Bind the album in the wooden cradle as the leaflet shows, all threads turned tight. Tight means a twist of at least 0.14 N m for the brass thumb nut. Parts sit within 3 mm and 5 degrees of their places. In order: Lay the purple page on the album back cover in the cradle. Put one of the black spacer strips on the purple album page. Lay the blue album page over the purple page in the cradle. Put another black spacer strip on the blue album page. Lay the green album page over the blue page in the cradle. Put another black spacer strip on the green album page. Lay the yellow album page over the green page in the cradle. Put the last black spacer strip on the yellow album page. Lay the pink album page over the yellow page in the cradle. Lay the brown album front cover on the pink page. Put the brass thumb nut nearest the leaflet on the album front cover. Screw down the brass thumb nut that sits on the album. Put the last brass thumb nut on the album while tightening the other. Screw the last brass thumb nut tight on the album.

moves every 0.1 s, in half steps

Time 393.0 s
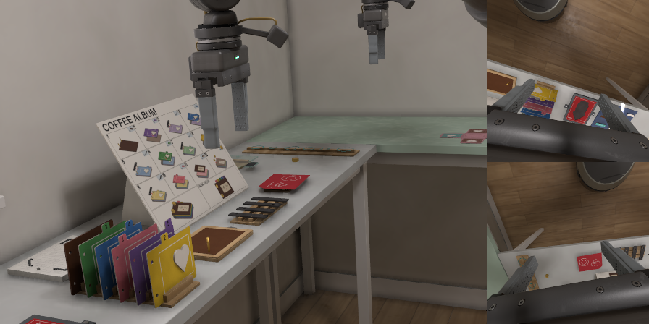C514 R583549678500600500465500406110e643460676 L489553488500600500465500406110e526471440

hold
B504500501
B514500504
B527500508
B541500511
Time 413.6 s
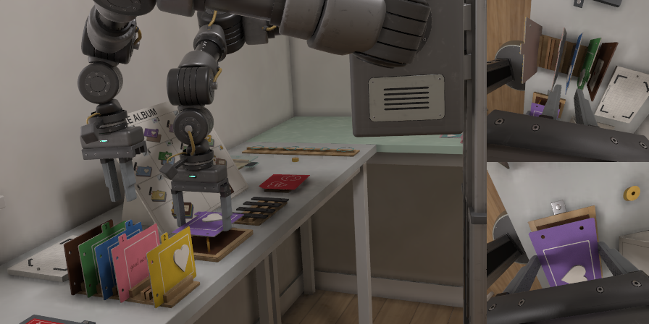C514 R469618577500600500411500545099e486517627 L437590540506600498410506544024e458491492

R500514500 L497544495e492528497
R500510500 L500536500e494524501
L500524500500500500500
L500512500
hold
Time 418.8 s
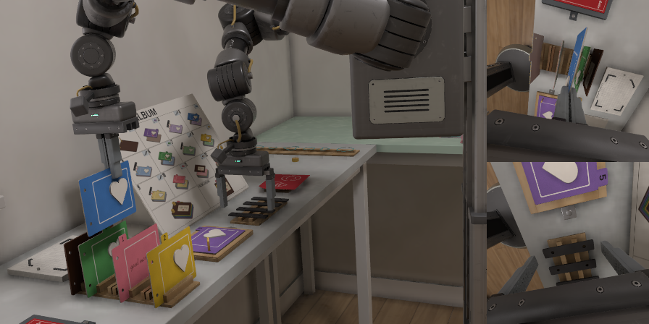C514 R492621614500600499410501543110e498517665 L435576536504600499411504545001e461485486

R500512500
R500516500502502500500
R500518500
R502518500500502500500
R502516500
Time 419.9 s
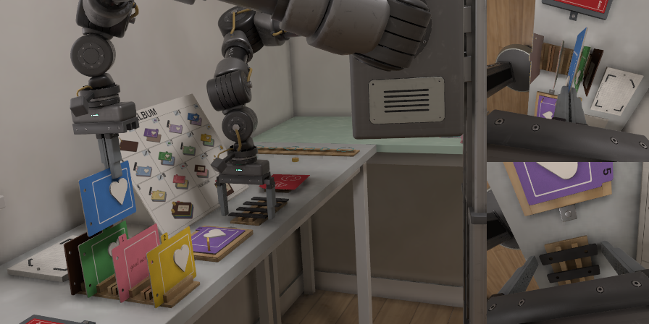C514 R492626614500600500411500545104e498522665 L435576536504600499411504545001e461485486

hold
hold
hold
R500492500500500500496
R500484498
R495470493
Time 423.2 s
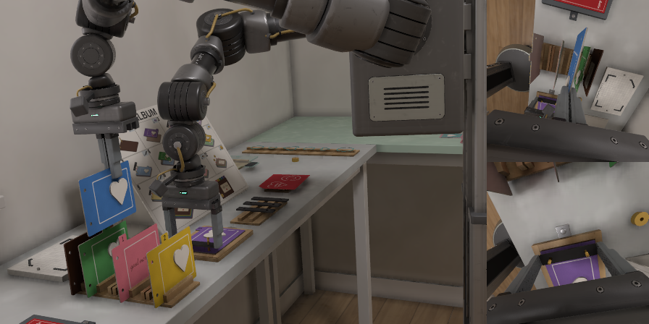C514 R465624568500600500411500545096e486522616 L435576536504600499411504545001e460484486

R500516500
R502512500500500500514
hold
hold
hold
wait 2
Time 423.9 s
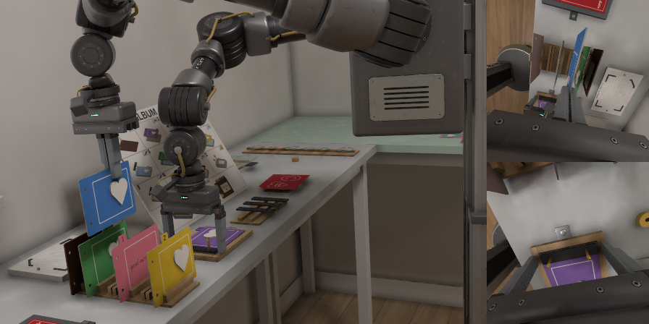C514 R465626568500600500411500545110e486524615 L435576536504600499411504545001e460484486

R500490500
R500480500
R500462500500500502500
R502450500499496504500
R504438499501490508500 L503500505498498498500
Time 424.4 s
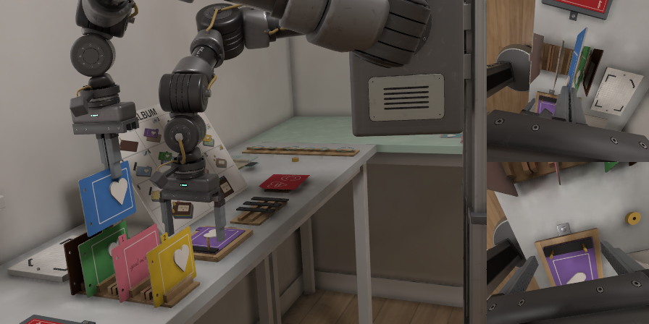C514 R465618568498600500410499544110e485519617 L435576536504600499411504545001e460484486

R507436497502486512500 L509500510499494494500
R509436495501480520500 L515500519498488486500
R511442496502474525500 L520500526499482480500
R513442494502470527500 L525502532498478475500
R513444494502470527500 L530502537499474471500
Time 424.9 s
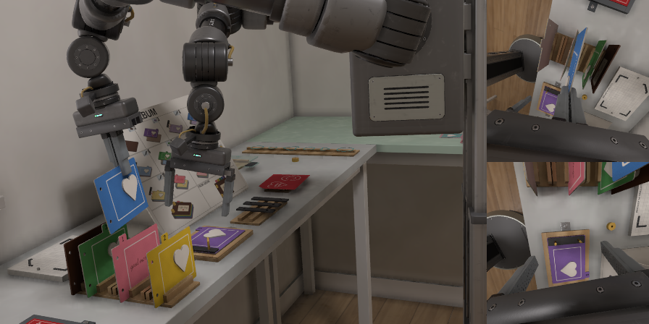C514 R467603567480598499405481525110e486506620 L439577541519598499407518533001e459487492

R513444494502472527500 L532502540499474469500
R513444492502472527500 L532500542497474467500e500514551
R513442492501472529500e511444492 L532502540497474469500e502512549
R513442492501470529500 L532500542497472469500
R513442492504470527500 L532500540497472469500
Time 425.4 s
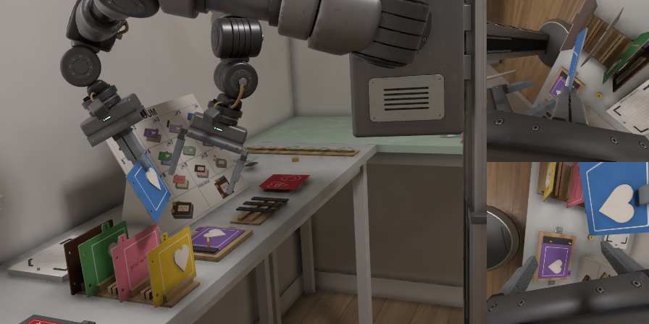C514 R471589565458591492409458501110e489493619 L447577552544590504410543511001e459492504

R514442490504470527500 L530500541499472467500e498524534
R514442490502472527500 L530500541499474467500
R514446490502472527500 L530498541499474469500
R508454489502474525500 L531498544497474469500
R502468490503478521500 L529498543497472469500
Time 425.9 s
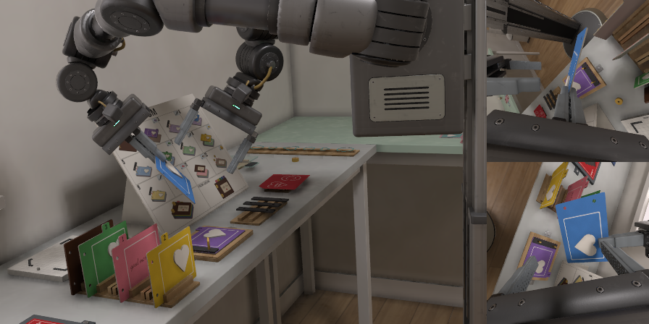C514 R473576562442580483423440480110e492483617 L454577562564575515425565491001e458499511

R493488491502486514500 L526500539499474471500e497532504
R489504492501492508500 L521500532500478476500
R487510492499496504500 L515498523499484482500
R491510494 L510500516500490488500
R494506499 L505498509
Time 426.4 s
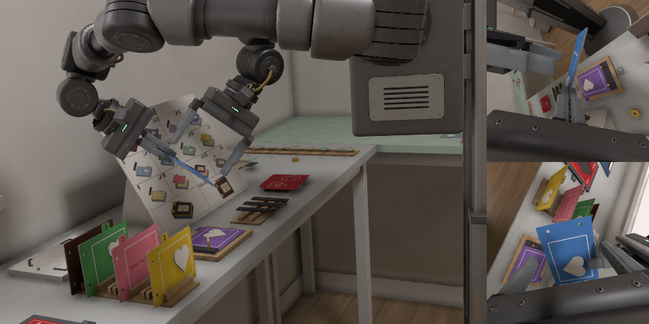C514 R471577561439577480427436476110e491485617 L458577568573564524439577480001e457505512

hold
hold
hold
R498502498
R496506497
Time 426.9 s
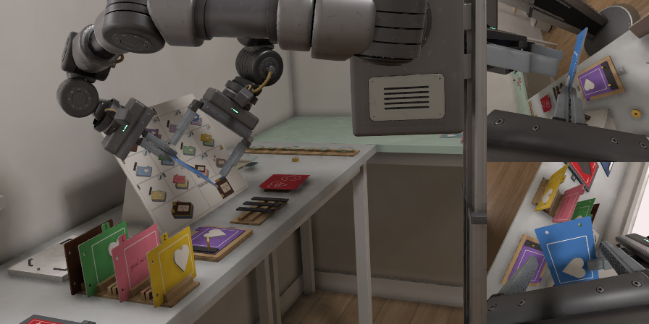C514 R470577561439577480427436476110e491485617 L458576568573564524439577480001e457506512

R492512497
R488516496
R485518495
R485516495
R488514496500502500500
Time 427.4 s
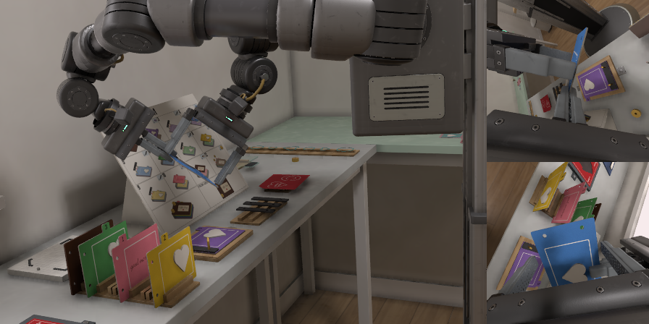C514 R467581560439577480427436476110e489490618 L458577568573564524439577480001e457506512

R492508497 L502500500
hold
hold
hold
R502500502500500500486
hold
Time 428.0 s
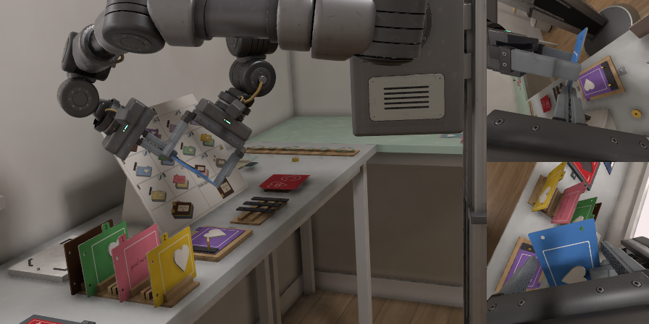C514 R467582559439577480427436476110e489491617 L458577568573564524439577480001e457506512

R500500500
hold
hold
hold
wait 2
L500500502500500500523
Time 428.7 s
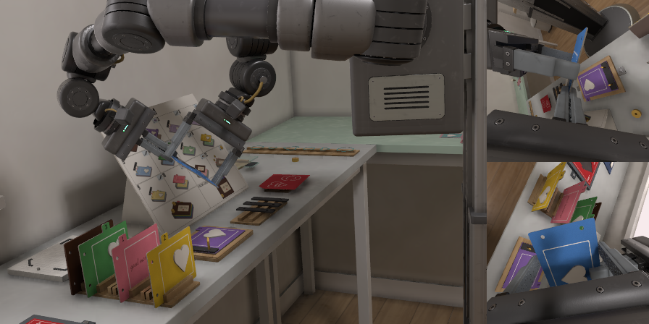C514 R467582559439577480427436476099e489491617 L458577568573564524439577480001e457506512

hold
hold
hold
hold
hold
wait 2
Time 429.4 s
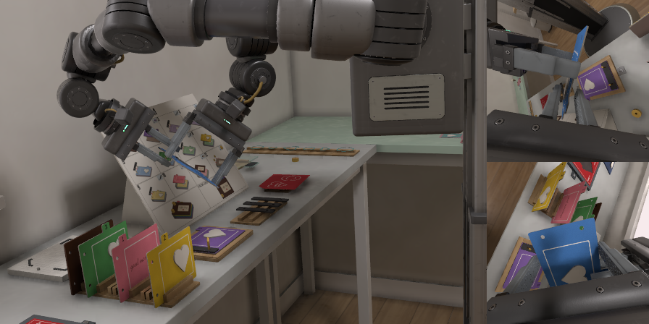C514 R467582559439577480427436476099e489491617 L458577568573564524439577480024e457506512

L496494497
L491488494
R502504502500502498500 L479482491500500502500
R501510506499506494500 L472482487499504504500
R502520512500512488500 L464484482500508510500
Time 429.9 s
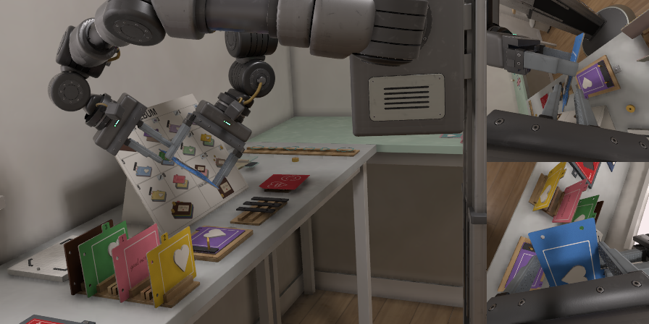C514 R467583560440578481425438478099e489491618 L454573566572565523437576481024e458503514

R501528518499518482500 L465490480502514514500
R502538523498524477500 L466502474502518523500
R502542523498528475500 L472514471502524527500
R502546525498530473500 L473520469501526529500
R502544525499530471500 L472520471501526531500
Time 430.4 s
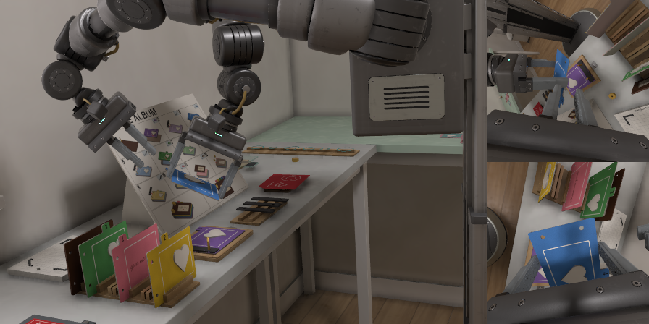C514 R467593565454589492411454497099e488497620 L446575560561578513422562495024e460496517

R504546525497530471500 L470520471501526531500
R504544525499528471500 L470520473503526531500
R504544523499528471500 L470518471503526531500
R502542523499530471500e496530510 L472518473503526533500
R504544523498530473500e498530512 L472518471501526531500e498486473
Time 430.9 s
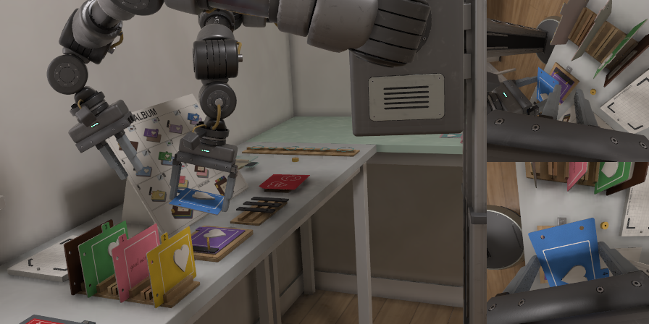C514 R468604571476597499405477521099e486505624 L439580553540592503409539515024e461490512

R504544523498530473500 L472518473501526531500e497494471
R504542523498528473500 L470518473501526531500e494500465
R503540521498526473500 L468518473501526531500e494500461
R503538517497522479500 L470518473501526531500e494500461
R504538513499518484500 L472520475501524529500e494504461
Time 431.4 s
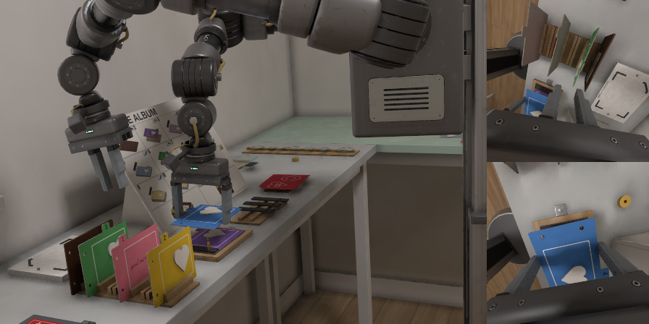C514 R469614576497600500409497542099e486514627 L432585546516599498408515536024e459490504

R503532509500510490500 L477526480502520525500e492512464
R501528504 L482536485501516518500e490526472
R500520500500502500500 L489544490500510512500
R500514500 L495546495
R500508500 L498536500
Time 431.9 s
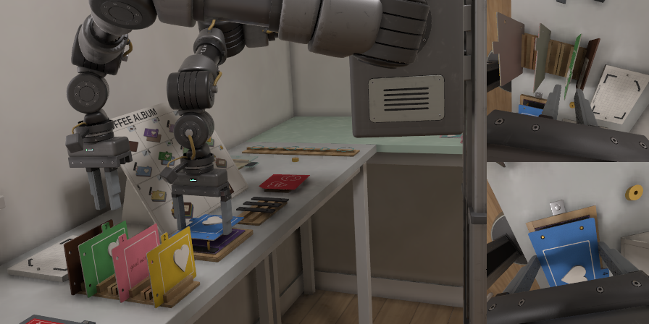C514 R469620577500600500411500545099e486519626 L428594543504600498410505544024e457495499

L500524500
R500502500 L500510500
L500504500
hold
hold
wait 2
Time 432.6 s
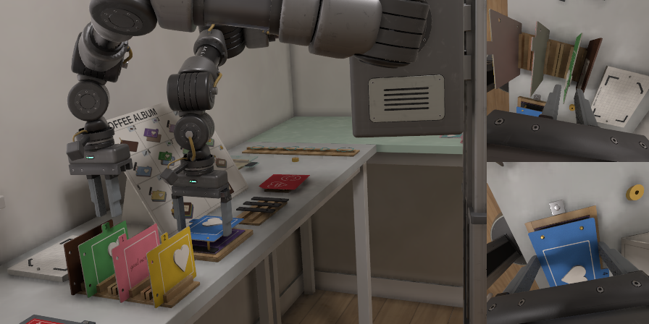C514 R469620577500600500411500545099e486520626 L428596544504600498410505544024e457498499

hold
L502498500
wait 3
R500502500 L500504500
R500506500 L500508500
R502512500 L502518500
R502518500 L502524500
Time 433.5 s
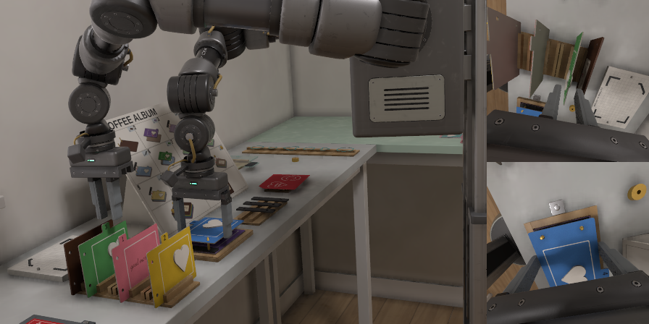C514 R469622577500600500411500545099e486520626 L429599544504600498410505544024e457499499

R500520500 L500532500
R500520500 L498534500
R500514500 L500534500502502500500
R500510500500500500511 L500528500
L500520498
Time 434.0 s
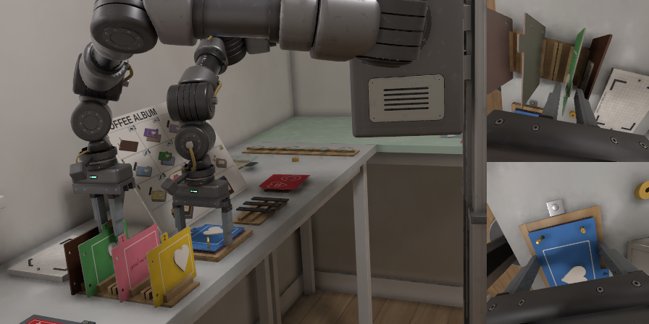C514 R469626577500600500411500545102e486523626 L428606544504600499411504545024e456504500

R502502498 L500514498
L500506500
hold
hold
L502500500500500500476
hold
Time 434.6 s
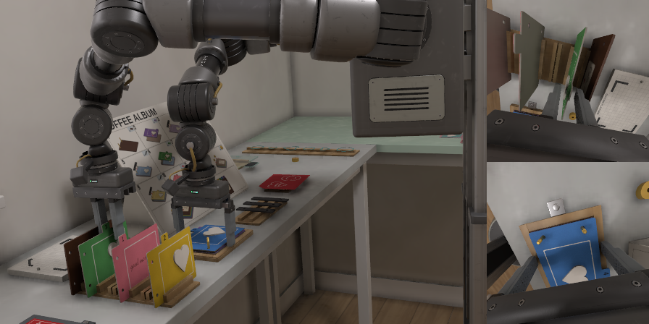C514 R469626577500600500411500545110e486524625 L428608543504600499411504545024e455506500

hold
hold
hold
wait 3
R500490500 L500492500
R500480502 L500482500
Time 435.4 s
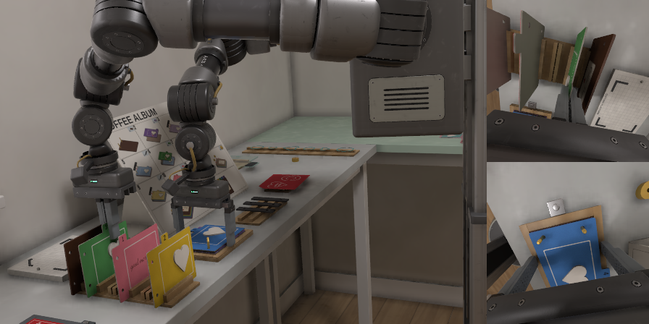C514 R469625577500600500411500545110e486523625 L428607544504600499411504545001e455506500

R503466507 L500460498
R510456514 L499440496
R519454533 L497416491
R532462554 L496400489
R544478576 L494398489
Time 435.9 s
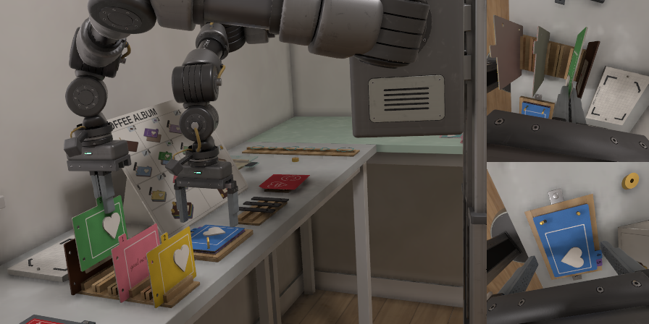C514 R472616582499600500411499545110e487516633 L428592542504600499411504545001e457495496

R554492592 L495408491
R558500603 L495430491498500500500
R560502605e536492605 L497454493
R560502605e542490604 L498478498
R561502601e547494599
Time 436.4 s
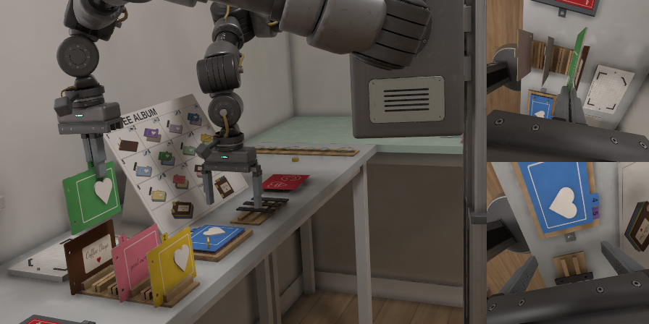C514 R486615606499600500411499545110e494514658 L427576540504600498411504545001e460486494

R554506592e548498591
R546514578
R531518556
R523522536 L500502498
R510520516
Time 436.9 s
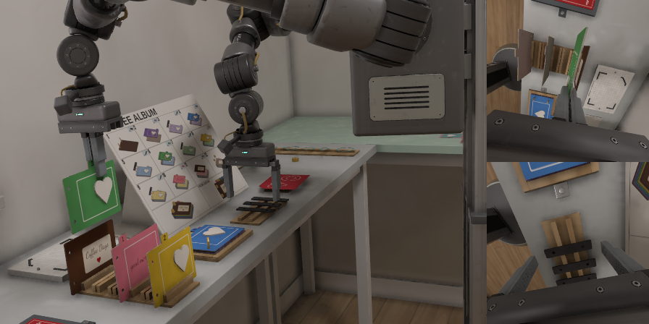C514 R496618623500600500411500545110e503516674 L427576540504600498411504545001e460486495

R503516507
hold
hold
hold
R500502498
R500506498
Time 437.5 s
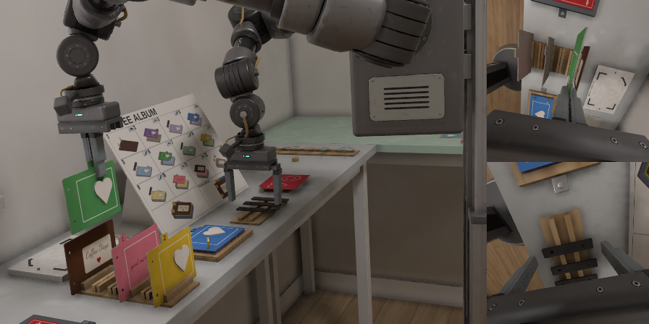C514 R497621624500600500411500545110e504518675 L427576540504600498411504545001e460486494

R500512498
R502518498500498500500
R502520498
R500518498
R500514500
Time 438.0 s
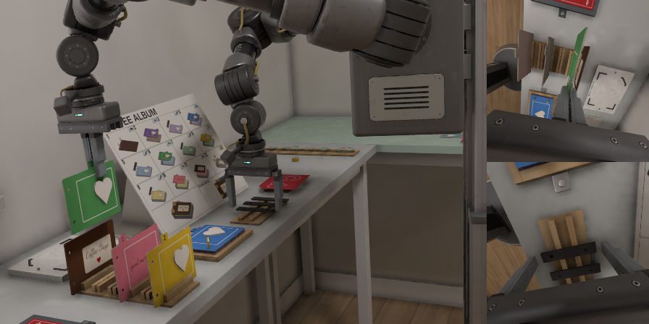C514 R497625624500600500410500544110e504521674 L427576540504600498411504545001e460486494

R500510500
hold
hold
hold
R500500500500500500482
hold
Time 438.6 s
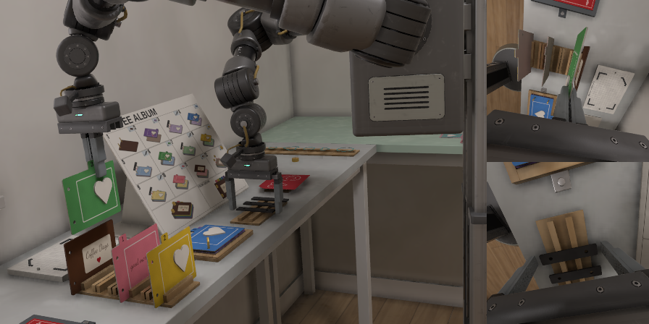C514 R497626624500600500410500544108e504522674 L427576540504600498411504545001e460486494

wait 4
R500500498500500500496
hold
hold
hold
R502492500
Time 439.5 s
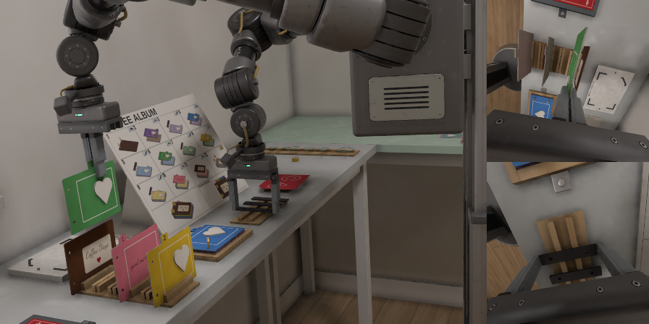C514 R497626624500600500410500544096e503522674 L427576540504600498411504545001e460486494

R500482500
R497470493
R490462484
R480460462
R465462442e463466441
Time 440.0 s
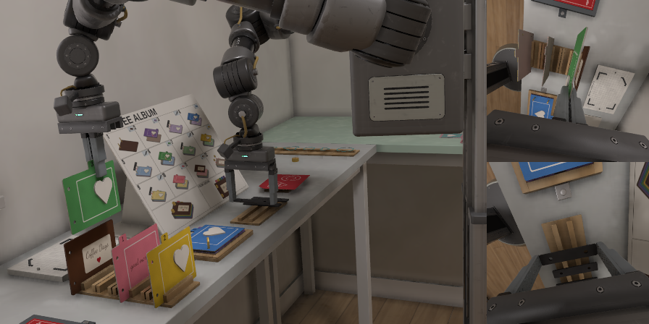C514 R495619621500600500410500544096e502517672 L427576540504600498411504545001e460486495

R453472417
R443480404
R440486395
R438486393
R438486395
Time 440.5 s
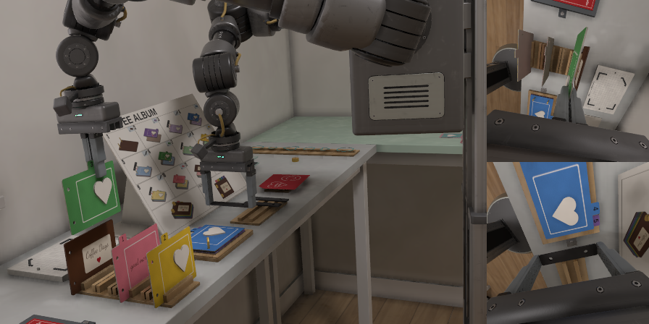C514 R482614598500600500410500544096e491514649 L427576540504600498411504545001e460485495

R438488395
R440494395
R445504400
R455514416
R464522433
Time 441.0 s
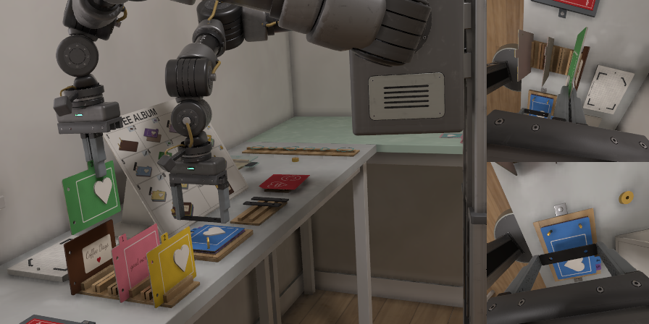C514 R468614573500600500410500544096e486516624 L427576540504600498411504545001e460485495

R478526460
R489526480
R495522493
R498516498
R502510500
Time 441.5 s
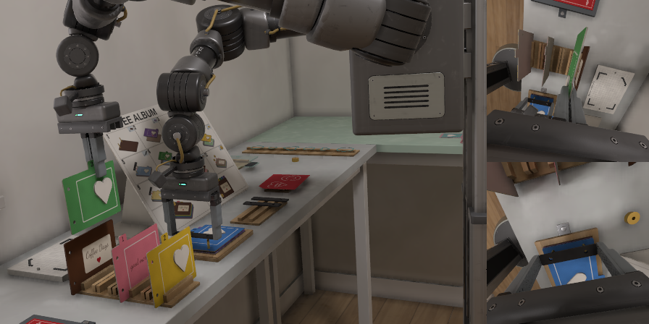C514 R465619568500600500410500544096e486520617 L427576540504600498411504545001e460485495

R502506500
hold
hold
hold
R500502500
R500504500
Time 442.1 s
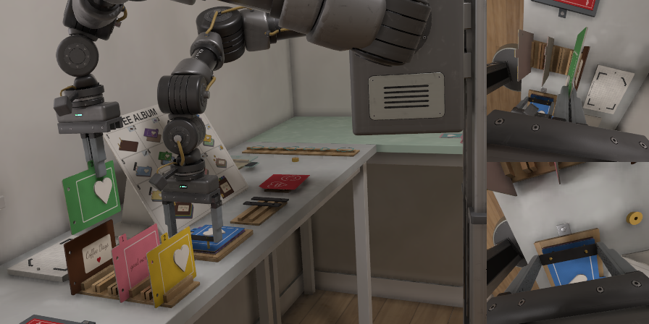C514 R465620568500600500410500544096e486521617 L427576540504600498411504545001e460485494

R500510500
R500514500
R500516500
R500516500
R500512500
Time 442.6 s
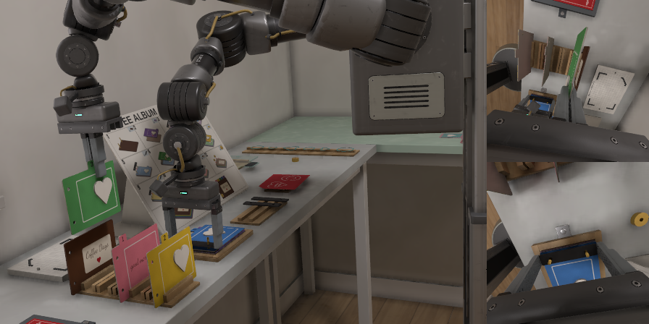C514 R465624568500600500410500544096e486523616 L427576540504600498411504545001e460485494

R500508500500500500514
hold
hold
hold
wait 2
R502492500
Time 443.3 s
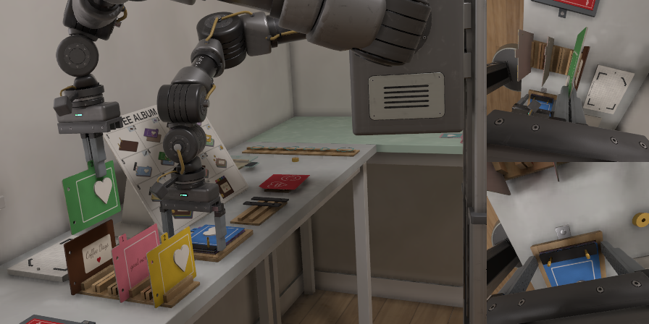C514 R465624568500600500410500544110e486524616 L427576540504600498411504545001e460485494

R502482500
R502464500500498502500e495466503
R502452500499496504500
R504442499500490510500 L506498503500496498500
R507438497502484514500 L509498508499494494500
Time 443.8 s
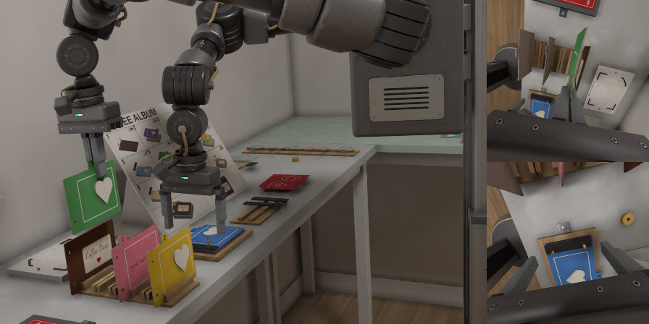C514 R465614567495600500409496540110e485516618 L427576540505600498410505544001e460486495

R511438496503478521500 L520500515498488486500
R513442496502474525500 L527502523499484480500
R513444494502472527500 L536502530498478475500
R511444494502472527500 L539502533499474471500
R511444492502472527500 L543502535497472469500e499522544
